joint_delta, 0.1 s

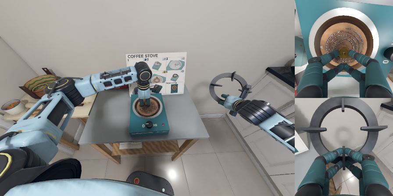R joints 41 69 -49 120 26 -62 155, 579 -321 149, 81 -13 -58, -16 -99 0, 0, tips 18 -7 131, 19 7 130, -19 8 130, -19 -7 130. L joints 76 36 -78 97 79 -95 82, 484 126 97, 0 0 -100, -92 -38 0, 17, tips 19 17 130, 19 -17 130, -19 -6 126, -19 4 126. Torso joints 711. Base. Head 14 48. Camera 131 18 559, 65 16 -74, 24 -97 0

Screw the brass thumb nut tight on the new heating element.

R498502500503495502504501t500531478i500457458m500457459r500543460 L516487487466508506097485t500479490i500534481m500520488r500481488 B500500500
